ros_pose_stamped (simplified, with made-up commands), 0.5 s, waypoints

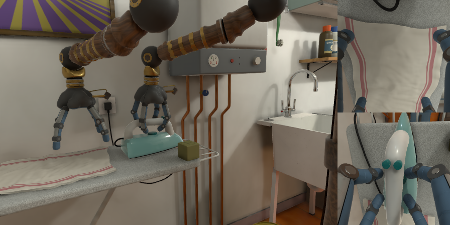R 588 269 993, 21 0 -98, -69 71 -15, 66, tips 0 -42 179, 43 0 179, 0 43 179, -43 0 179. L 599 543 987, 0 0 -100, -72 -70 0, 195, tips 0 110 179, 110 0 179, 0 -110 179, -110 0 179. Camera -236 591 1181, 88 -44 -15, -45 -89 -4
right_pose: {position: {x: 0.5883, y: 0.2691, z: 0.9929}, orientation: {x: -0.377, y: 0.920, z: -0.041, w: 0.095}}
right_gripper: {position: 0.0657}
right_thumb: {thumb_x: 0.0000, thumb_y: -0.0423, thumb_z: 0.1789}
right_index: {index_x: 0.0430, index_y: 0.0000, index_z: 0.1790}
right_middle: {middle_x: 0.0000, middle_y: 0.0430, middle_z: 0.1790}
right_ring: {ring_x: -0.0431, ring_y: 0.0000, ring_z: 0.1790}
left_pose: {position: {x: 0.5992, y: 0.5429, z: 0.9867}, orientation: {x: 0.921, y: -0.390, z: 0.000, w: 0.002}}
left_gripper: {position: 0.1954}
left_thumb: {thumb_x: 0.0000, thumb_y: 0.1097, thumb_z: 0.1788}
left_index: {index_x: 0.1098, index_y: 0.0000, index_z: 0.1788}
left_middle: {middle_x: 0.0000, middle_y: -0.1098, middle_z: 0.1788}
left_ring: {ring_x: -0.1098, ring_y: 0.0000, ring_z: 0.1788}

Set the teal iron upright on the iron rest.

right_pose: {position: {x: 0.5884, y: 0.2691, z: 0.9930}, orientation: {x: -0.377, y: 0.920, z: -0.041, w: 0.095}}
right_gripper: {position: 0.0478}
right_thumb: {thumb_x: 0.0000, thumb_y: -0.0325, thumb_z: 0.1789}
right_index: {index_x: 0.0336, index_y: 0.0000, index_z: 0.1790}
right_middle: {middle_x: 0.0000, middle_y: 0.0336, middle_z: 0.1790}
right_ring: {ring_x: -0.0337, ring_y: 0.0000, ring_z: 0.1790}
left_pose: {position: {x: 0.5990, y: 0.5428, z: 0.9869}, orientation: {x: 0.921, y: -0.390, z: 0.000, w: 0.001}}
